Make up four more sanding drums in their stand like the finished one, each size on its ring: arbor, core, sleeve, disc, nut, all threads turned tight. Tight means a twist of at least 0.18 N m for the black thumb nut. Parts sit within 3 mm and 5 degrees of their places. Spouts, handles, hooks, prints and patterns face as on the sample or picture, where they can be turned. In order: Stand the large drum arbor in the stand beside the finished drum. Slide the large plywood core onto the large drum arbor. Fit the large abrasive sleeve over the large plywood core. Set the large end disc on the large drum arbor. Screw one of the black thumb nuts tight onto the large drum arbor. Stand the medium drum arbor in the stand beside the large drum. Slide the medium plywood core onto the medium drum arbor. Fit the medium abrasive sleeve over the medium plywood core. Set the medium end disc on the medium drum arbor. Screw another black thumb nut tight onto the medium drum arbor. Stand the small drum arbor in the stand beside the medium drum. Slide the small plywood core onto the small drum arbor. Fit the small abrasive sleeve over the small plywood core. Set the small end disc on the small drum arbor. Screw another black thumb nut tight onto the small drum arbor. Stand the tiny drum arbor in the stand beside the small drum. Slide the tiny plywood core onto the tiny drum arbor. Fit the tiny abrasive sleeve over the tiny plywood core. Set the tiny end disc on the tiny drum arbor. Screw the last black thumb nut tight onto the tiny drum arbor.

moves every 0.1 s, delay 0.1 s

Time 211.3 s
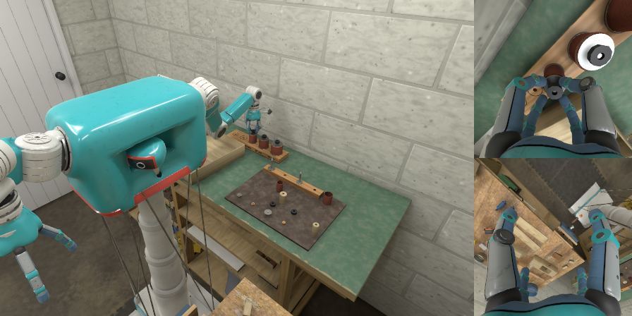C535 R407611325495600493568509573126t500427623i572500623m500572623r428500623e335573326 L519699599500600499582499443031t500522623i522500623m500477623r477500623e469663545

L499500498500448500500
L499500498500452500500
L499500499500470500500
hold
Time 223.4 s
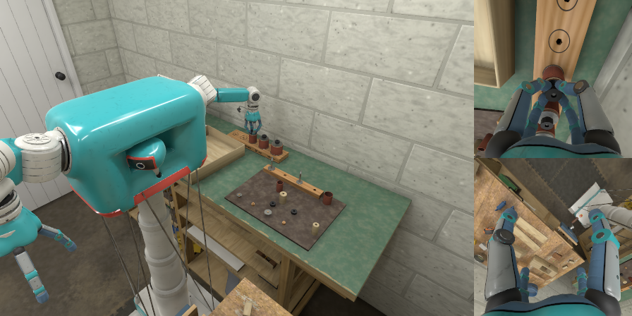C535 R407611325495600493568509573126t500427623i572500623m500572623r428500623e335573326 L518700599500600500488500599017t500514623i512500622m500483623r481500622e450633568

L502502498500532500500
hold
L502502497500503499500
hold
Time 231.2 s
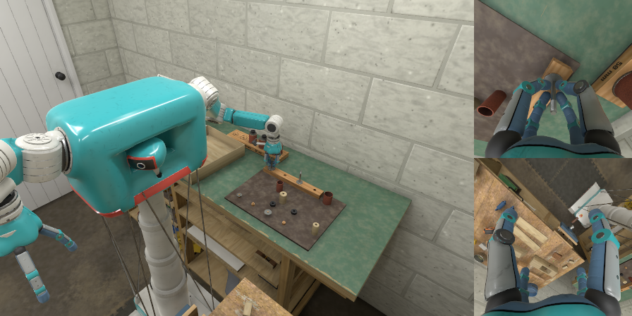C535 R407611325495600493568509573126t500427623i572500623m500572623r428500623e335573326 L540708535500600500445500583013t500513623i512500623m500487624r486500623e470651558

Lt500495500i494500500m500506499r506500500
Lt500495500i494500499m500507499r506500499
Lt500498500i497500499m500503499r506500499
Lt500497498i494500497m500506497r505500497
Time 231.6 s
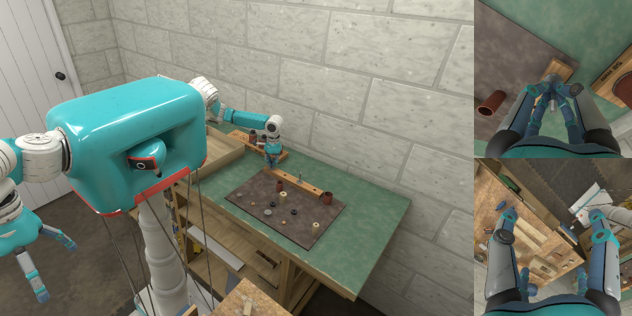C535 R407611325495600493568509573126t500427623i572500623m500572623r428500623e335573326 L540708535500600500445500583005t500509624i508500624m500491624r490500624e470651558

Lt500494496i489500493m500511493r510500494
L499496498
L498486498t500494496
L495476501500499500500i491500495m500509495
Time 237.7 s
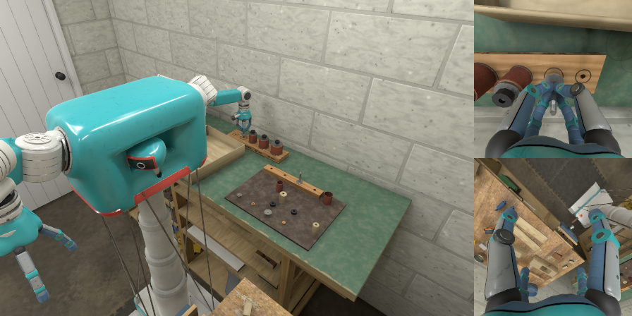C535 R407611325495600493568509573126t500427623i572500623m500572623r428500623e335573326 L506703610499600500400499494003t500509623i507500623m500492623r490500623e447639564

Li491502495r510502495
Li491502495r510502495
Li491502495r510502495
Li491502495r510502495
Li491502495r510502495
L499503498i491502495r510502495
L498509498i491502495r510502495
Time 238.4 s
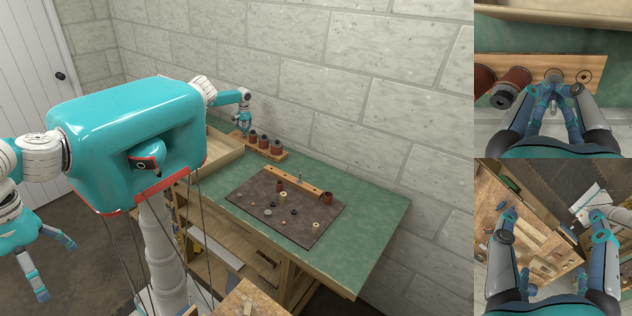C535 R407611325495600493568509573126t500427623i572500623m500572623r428500623e335573326 L506704610499600500400499494003t500509623i507500623m500492623r490500623e447640564

L499511498i491502495m499508496r510502495
L499508498i491502495m499508496r510502495
L499505497i491502495m499508496r510502495
Li491502495m499509496r511502495
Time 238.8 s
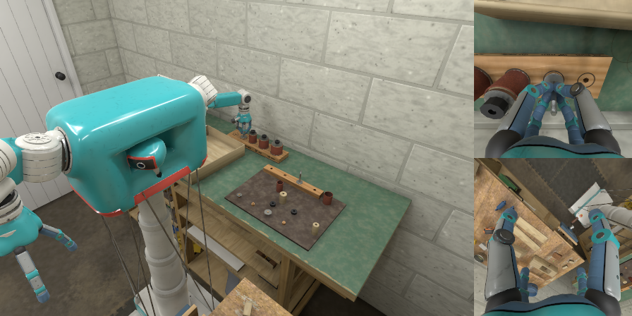C535 R407611325495600493568509573126t500427623i572500623m500572623r428500623e335573326 L506708610499600500400499494003t500509623i507500623m500492623r490500623e448641563

L499501498i491502495m499509496r511502495
L499501498i491502495m499509495r510502494
Li491502495m499509495r510502494
Li491502495m499508495r510502494
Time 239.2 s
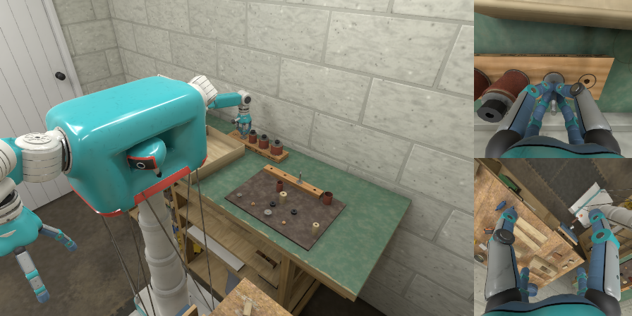C535 R407611325495600493568509573126t500427623i572500623m500572623r428500623e335573326 L506709610499600500400499494003t500509623i507500624m500492624r491500623e448641563

Li491502495m499508496r510502495
Li491502495m499508496r510502495
Li491502495m499508496r510502495
Li491502495m499508496r510502495
Li491502495m499508496r510502495
Li491502495m499508496r510502495
Li491502495m499508496r510502495
Li491502495m499508496r511502495
Lt500495498i493502497m499506497r508502496
Lt500498499i498501499m500502499r503501499
Lt500501500i501500500m500499500r499500500
L499500497t500502500i502500500m500498500r498500500
L499498497t500503500i503500500m500497500r497500500
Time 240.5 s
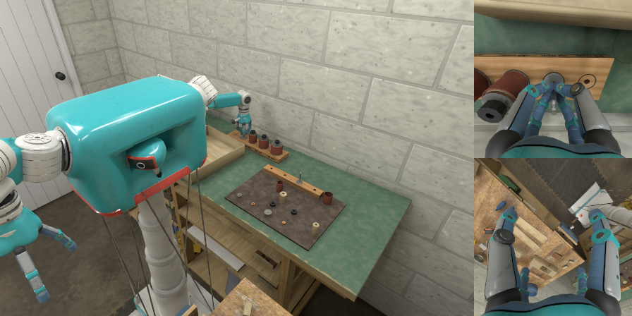C535 R407611325495600493568509573126t500427623i572500623m500572623r428500623e335573326 L506709610499600500400499494005t500510623i508500624m500491624r490500624e448641563

L499489498t500504500i504500500m500496500r496500500
L499477497t500512500i513500500m500487500r489500500e514496505
L500469492t500518500i520500500m500481500r482500500
L502468484
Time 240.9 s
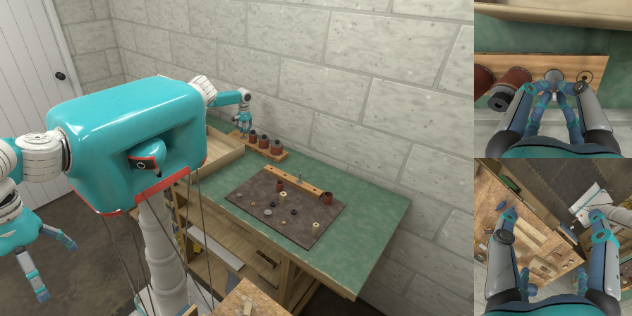C535 R407611325495600493568509573126t500427623i572500623m500572623r428500623e335573326 L507705610499600500400499493012t500513623i511500624m500488624r486500624e447640563

L508474470
L512483457
L514490450i502500499
L515495448
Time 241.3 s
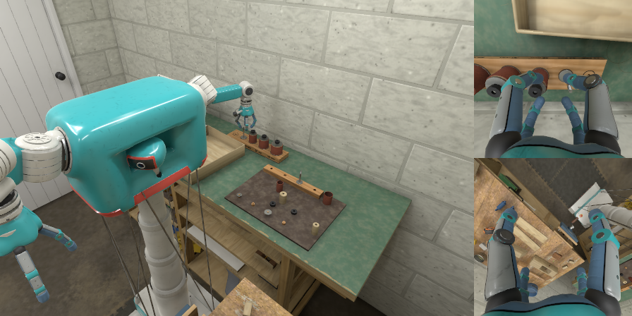C535 R407611325495600493568509573126t500427623i572500623m500572623r428500623e335573325 L509693601499600501400500494045t500530623i529500624m500471624r471500624e443638563

L515498449r500500499
L514500448
L514500448
L515500449
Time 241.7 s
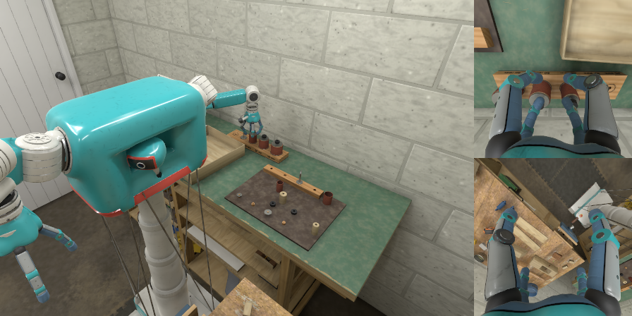C535 R407611325495600493568509573126t500427623i572500623m500572623r428500623e335573326 L516691579500600501400500493047t500530623i530500623m500470624r470500623e444643561

L515500449e527511499
L514500448e528506501
L514500449e531500504
L515500449e535492510
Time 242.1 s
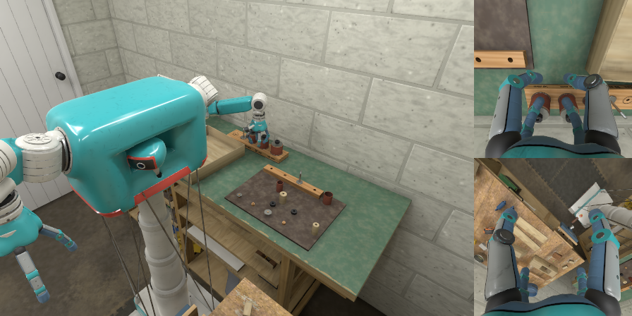C535 R407611325495600493568509573126t500427623i572500623m500572623r428500623e335573326 L524691554500600501400500493047t500530623i530500623m500470624r470500623e451648559

L515500449e539491509
L514500449e542492506
L514500449e545493502
L514500449e546497497
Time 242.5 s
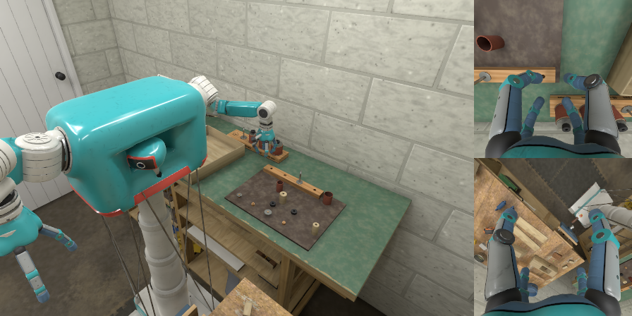C535 R407611325495600493568509573126t500427623i572500623m500572623r428500623e335573326 L531690532500600501400500494047t500530623i530500623m500470624r470500623e466644563

L514500448e546503489
L514500449e546501486
L515502450e544503482
L515504449e544503479
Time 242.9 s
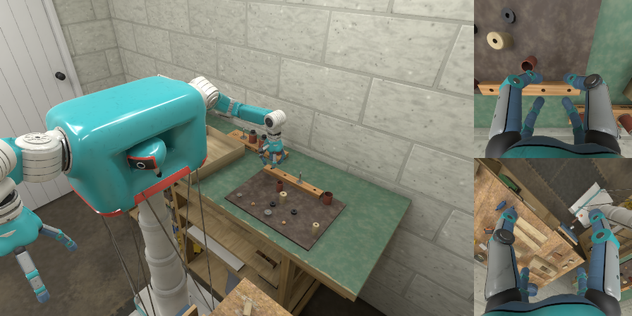C535 R407611325495600493568509573126t500427623i572500623m500572623r428500623e335573326 L538690510500600501400500494047t500530623i530500623m500470624r470500623e486644559

L514508450e540503477
L513512452e532508473
L510518461
L506523472
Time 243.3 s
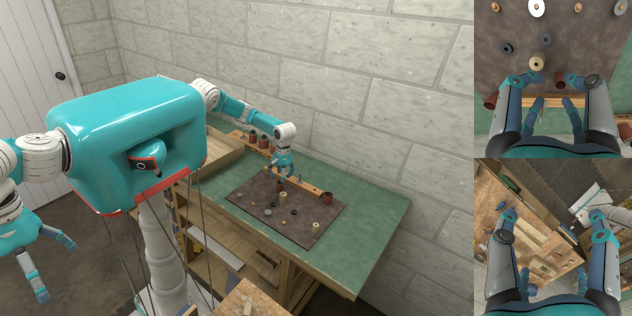C535 R407611325495600493568509573126t500427623i572500623m500572623r428500623e335573326 L544693491500600501400500494047t500530623i530500623m500470624r470500623e505647546

L503521484
L500515493
L499510498
L498506499
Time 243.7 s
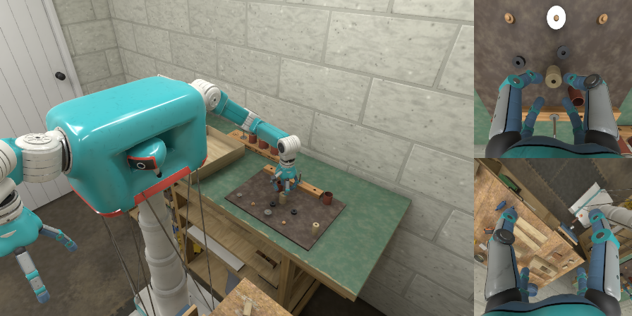C535 R407611325495600493568509573126t500427623i572500623m500572623r428500623e335573326 L547702481500600500400500494047t500530623i530500623m500470624r470500623e507652539

L498503499
hold
L499501499
hold
hold
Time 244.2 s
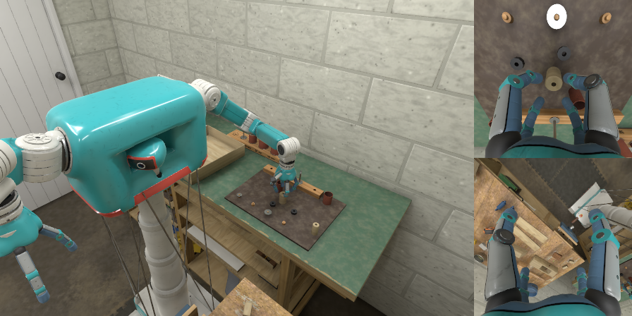C535 R407611325495600493568509573126t500427623i572500623m500572623r428500623e335573326 L547704481500600500400500494047t500530623i530500623m500470624r470500623e507653539

hold
L498500499
L498501499
L498508499
L498515499
L498515500
L498512499
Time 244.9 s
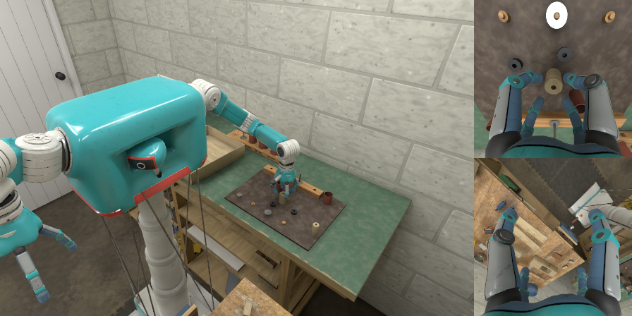C535 R407611325495600493568509573126t500427623i572500623m500572623r428500623e335573326 L547707481500600500400500494047t500530623i530500623m500470624r470500623e506654539

L498509499
L498505499
L499503499
L499502499
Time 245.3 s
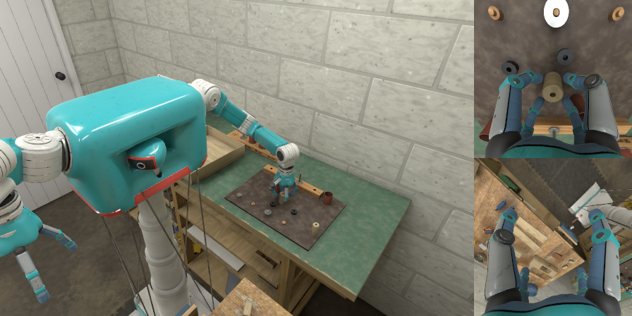C535 R407611325495600493568509573126t500427623i572500623m500572623r428500623e335573326 L547711481500600500400500494047t500530623i530500623m500470624r470500623e505655539

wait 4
L498500499
hold
hold
hold
Lt500495500i496500500m500506499r504500500
hold
Lt500495500i496500500m500506499r504500500
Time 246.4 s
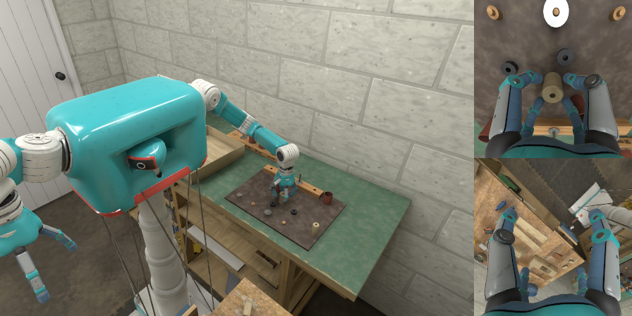C535 R407611325495600493568509573126t500427623i572500623m500572623r428500623e335573326 L547711481500600500400500494045t500529623i529500623m500471624r470500623e505655539

Lt500495500i496500500m500505500r504500500
Lt500495500i496500500m500504500r504500500
Lt500495500i496500500m500504500r504500500
Lt500495500i496500500m500505500r504500500
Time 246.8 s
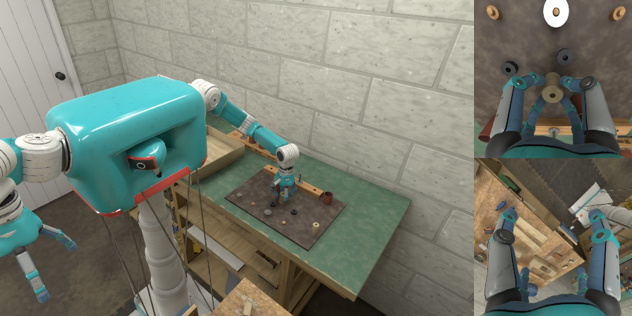C535 R407611325495600493568509573126t500427623i572500623m500572623r428500623e335573326 L547711481500600500400500494032t500522623i525500623m500477623r475500623e505655539

Lt500499500i496500500m500500501r504500500
Li496500501m500499500r504500501
Li500500501m500500499r504500500
Lt500496499i497500499m500506498r503500499
Lt500491497i490500495m500513496r509500496
Lt500488495i484500492m500517493r513500493
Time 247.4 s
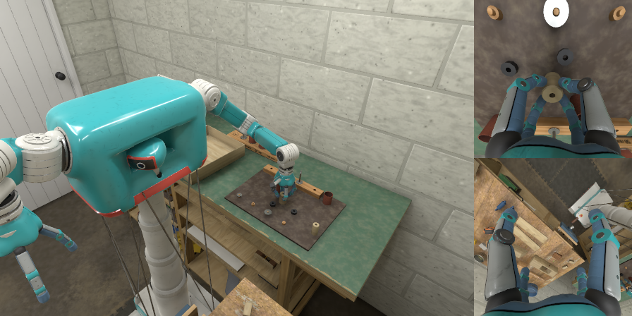C535 R407611325495600493568509573126t500427623i572500623m500572623r428500623e335573326 L547711481500600500400500494028t500520623i521500624m500479623r480500623e505655539

Lt500491496i488500494m500513495r511500495
L498494499
L497482501
L495471508
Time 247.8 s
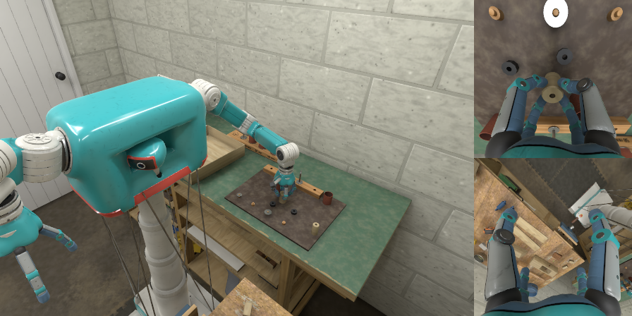C535 R407611325495600493568509573126t500427623i572500623m500572623r428500623e335573326 L547709482500600500400500494026t500519623i520500623m500479623r480500623e505655539

L492464519
L488465531
L485473540i488500495m500514494r511500495
L483481545t500490495i486500494m500515493r513500494
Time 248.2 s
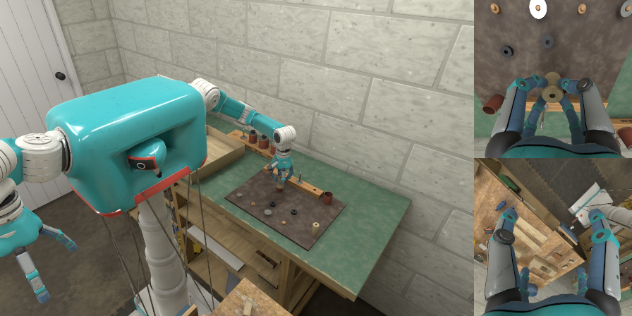C535 R407611325495600493568509573126t500427623i572500623m500572623r428500623e335573326 L543695492500600500400500494026t500519623i520500623m500479623r480500623e503647548

L482487548i485500493m500516492
L482492549m500516493
L483494549
L482495550r513500493
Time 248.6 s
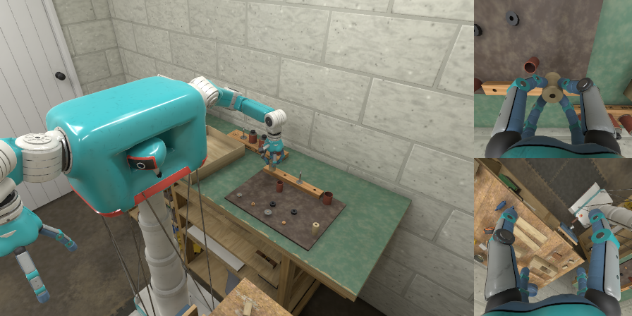C535 R407611325495600493568509573126t500427623i572500623m500572623r428500623e335573325 L537690511500600500400500494026t500519623i520500623m500480623r481500623e488636563

L482496550
L482496550e459489509
L483495549e460501502
L483495550e463510496
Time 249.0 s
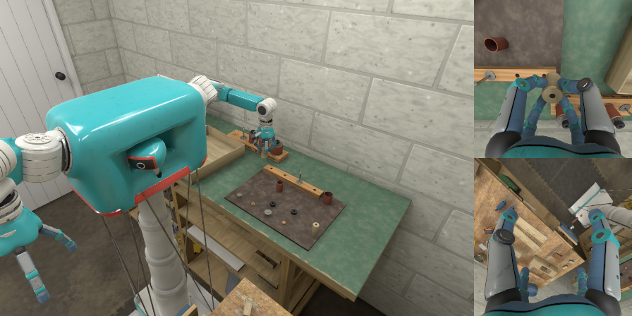C535 R407611325495600493568509573126t500427623i572500623m500572623r428500623e335573325 L529687537500600500400500494026t500519623i520500623m500480623r481500622e467628570

L483495550e469511494
L483495549t500489495i484500492m501517492r515500493e477511493
L483495549m501517492e484508494
L483495549m501517492e490507495
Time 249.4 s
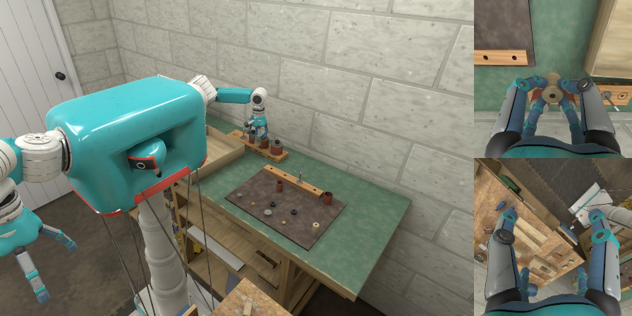C535 R407611325495600493568509573126t500427623i572500623m500572623r428500623e335573325 L523684557500600500400500493026t500519623i520500623m500480623r481500622e450631568

L483495550m501517492e496502498
L483495549e502503499
L483495549e507504500
L483497549e511499504
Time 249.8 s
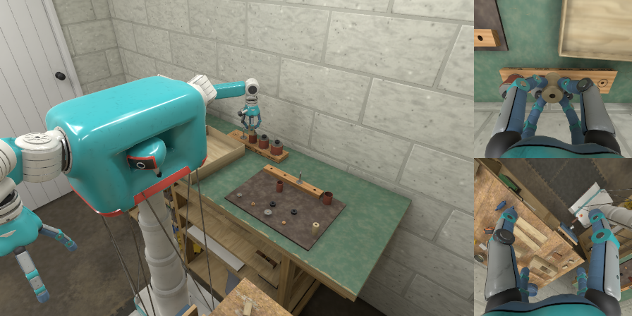C535 R407611325495600493568509573126t500427623i572500623m500572623r428500623e335573326 L515682583500600500400500493026t500519623i520500623m500480623r481500622e442632566

L483499550e515494507
L485502547e521502505
L487507540e524507503
L490511527
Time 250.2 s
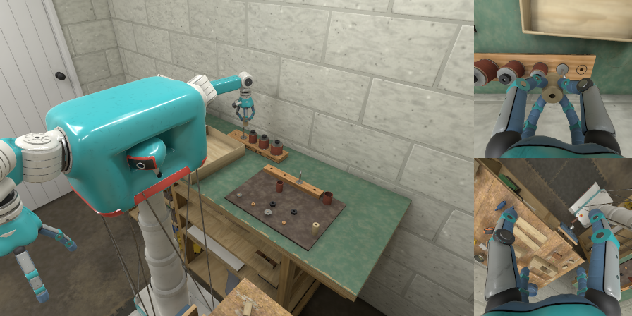C535 R407611325495600493568509573126t500427623i572500623m500572623r428500623e335573326 L508681602499600500400499493026t500519623i520500623m500480623r481500622e442631566

L494512514
L497511504
L499508500
L499505498
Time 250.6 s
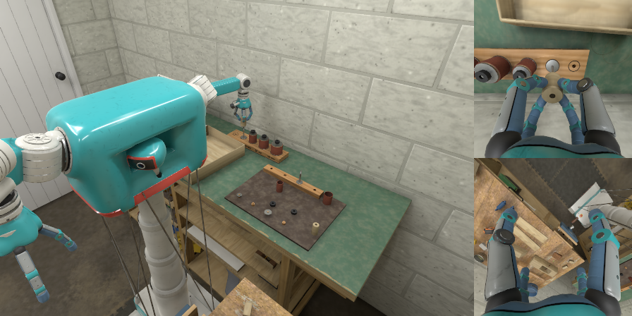C535 R407611325495600493568509573126t500427623i572500623m500572623r428500623e335573326 L506686611499600500400499494026t500519623i520500623m500480623r481500622e444633566

hold
L499501498
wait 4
Lm501517492
Lm501517492
Lm501517492
Lm501517492
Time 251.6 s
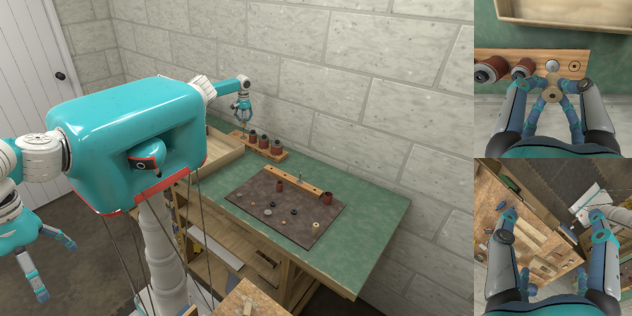C535 R407611325495600493568509573126t500427623i572500623m500572623r428500623e335573326 L506688611499600500400499494026t500519623i520500623m500480623r481500622e444633566

Lm501517493
Lm501517493
L499502497i483500492m501517493
L499503497m501517492
L499503497m502517492
L499503498m502517492
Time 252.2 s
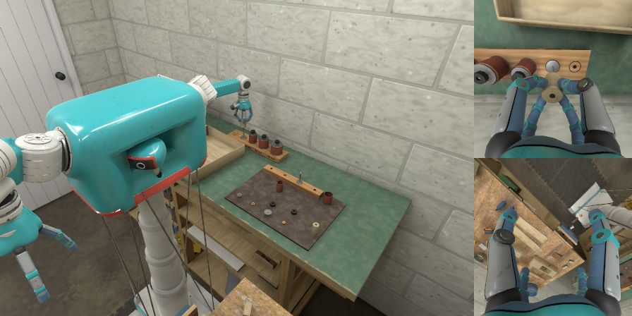C535 R407611325495600493568509573126t500427623i572500623m500572623r428500623e335573326 L506688610499600500400499494026t500519623i520500623m500480623r481500622e444633566

L499504498m502517492
L499504498m502517492
L499503498m502517492
L499503498m502517492
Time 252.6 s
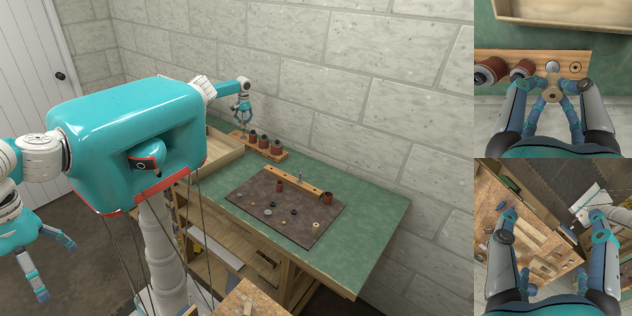C535 R407611325495600493568509573126t500427623i572500623m500572623r428500623e335573326 L506690610499600500400499493026t500519623i520500623m500480623r481500622e444634566

Lm502517492
Lm502517492
Lm502517492
Lm502517492
L499501497m502517493
L499510497m502517492
L499520498m502517492
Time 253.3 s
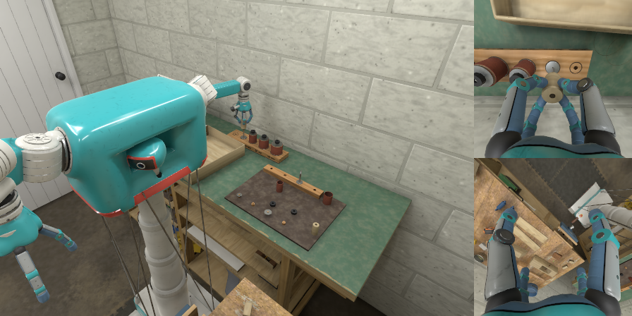C535 R407611325495600493568509573126t500427623i572500623m500572623r428500623e335573326 L506690610499600500400499493026t500519623i520500623m500480623r481500622e444634566

L499527498m502517492
L498528498m502517492r514500494
L498522498m502517492
L499514498m502517492
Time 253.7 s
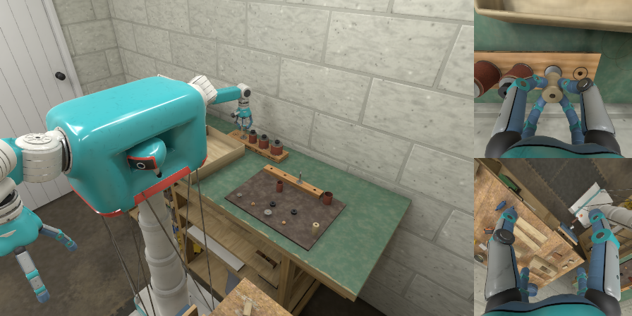C535 R407611325495600493568509573126t500427623i572500623m500572623r428500623e335573326 L506701610499600500400499493026t500519623i520500623m500480623r481500622e446639564

L499508498m502517492r515500493
L499504498m502517492
Lm502517492
Lm502517492
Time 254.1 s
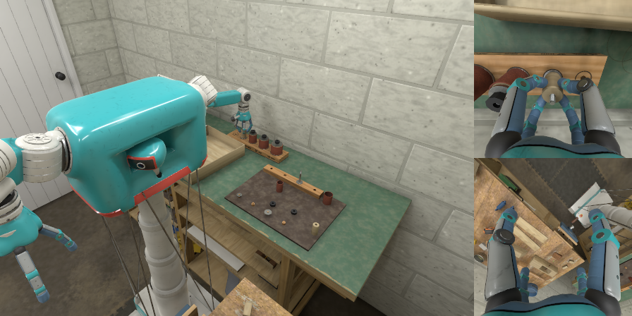C535 R407611325495600493568509573126t500427623i572500623m500572623r428500623e335573326 L506705610499600500400499494026t500519623i520500623m500480623r480500622e447640563

Lm502517492
Lm502517492
Lm502517492
Lm502517492
Lm502517492
L499500497m502517492
Lm502517492
Lm502517492
Lm502517492
Lm502517492
Lt500494498i491500497m501509497r508500497
Lt500501500i499500500m500501500r501500500
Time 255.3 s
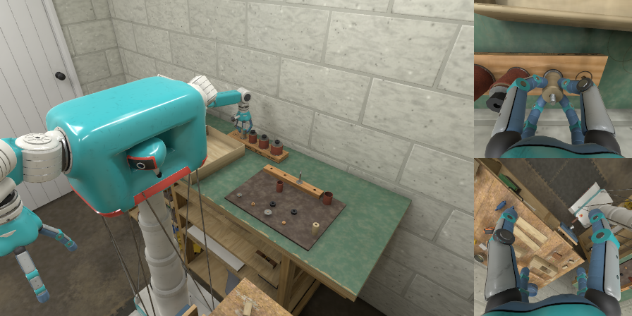C535 R407611325495600493568509573126t500427623i572500623m500572623r428500623e335573326 L506705610499600500400499494026t500519623i520500623m500480623r480500622e447640563

L499499498t500501500i501500500m500499500r499500500
Lt500503500i502500500m500497500r497500500
L499493498t500503499i503500499m500496499r496500499
L499482497t500508500i508500500m500492500r492500500
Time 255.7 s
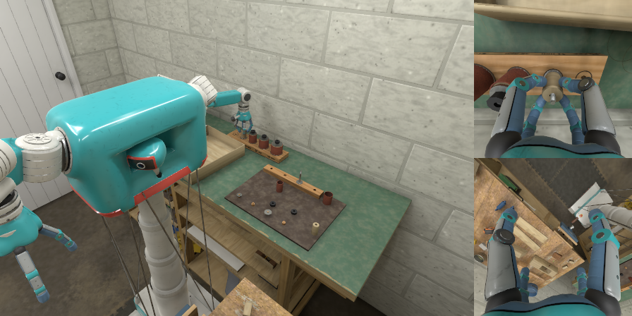C535 R407611325495600493568509573126t500427623i572500623m500572623r428500623e335573326 L506705610499600500400499494030t500521623i522500623m500478624r479500623e447640563

L503474491t500510500i510500500m500491500r491500500
L511473480
L519477468
L525485460
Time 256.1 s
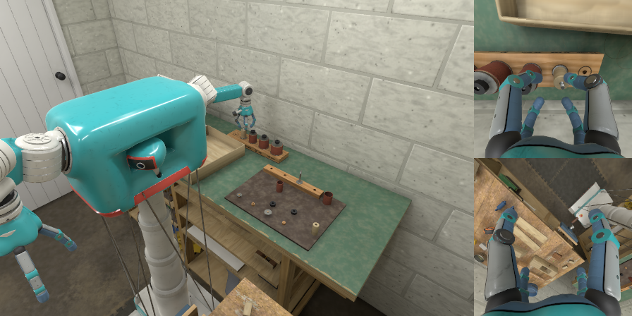C535 R407611325495600493568509573126t500427623i572500623m500572623r428500623e335573326 L509695607499600500400499494048t500531623i530500623m500470624r470500623e445637565

L529492455
L529497454r499500501
L530499453
L530499453r499500500e536516495
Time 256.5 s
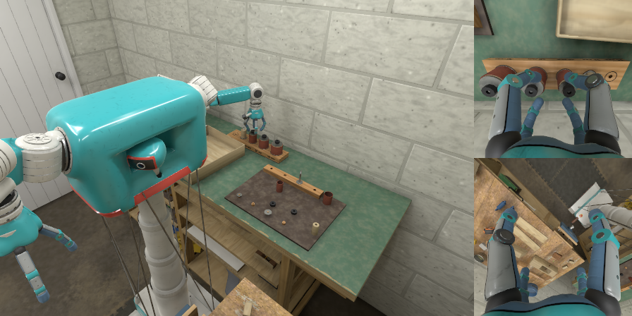C535 R407611325495600493568509573126t500427623i572500623m500572623r428500623e335573326 L521691589499600501400499493051t500532623i532500623m500468624r469500623e450640564

L529500454
L529500454
L529500454e539501499
L529500453e541498499
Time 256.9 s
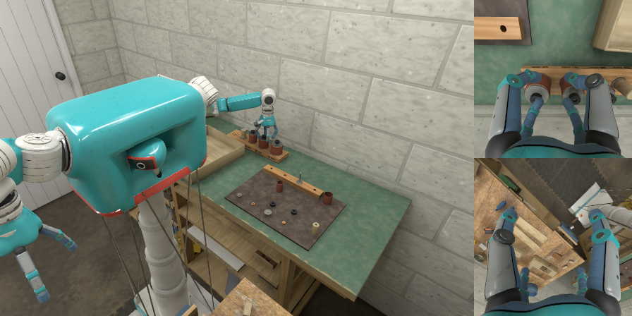C535 R407611325495600493568509573126t500427623i572500623m500572623r428500623e335573326 L535691569499600501400499493051t500532623i532500623m500468624r468500623e461646562

L529500454e543497498
L529500454e544497496
L529499455
L529499454
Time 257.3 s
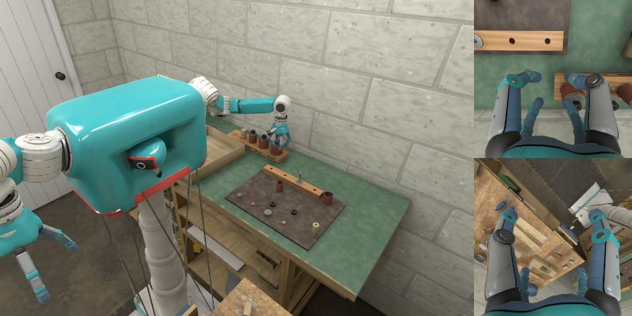C535 R407611325495600493568509573126t500427623i572500623m500572623r428500623e335573326 L550691546499600501400499494051t500532623i532500623m500468624r468500623e476644561

L529500454e545501484
L529500455e545494484
L529499455e544497479
L529499454
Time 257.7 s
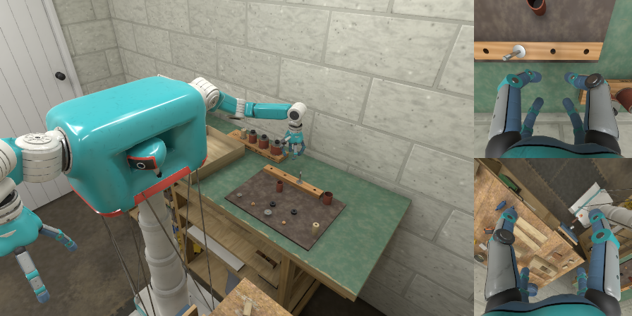C535 R407611325495600493568509573126t500427623i572500623m500572623r428500623e335573326 L562691529499600501400499494051t500532623i532500623m500468624r468500623e494645555

L528500455
L529500455
L528500455
L528501455
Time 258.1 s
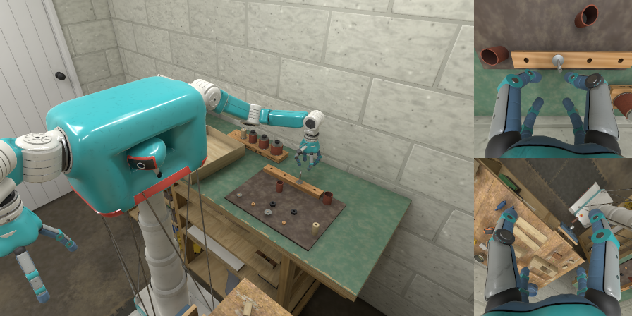C535 R407611325495600493568509573126t500427623i572500623m500572623r428500623e335573326 L577691507499600501400499494051t500532623i532500623m500468624r468500623e511646542

L529504455
L529508455
L525514460
L519520468
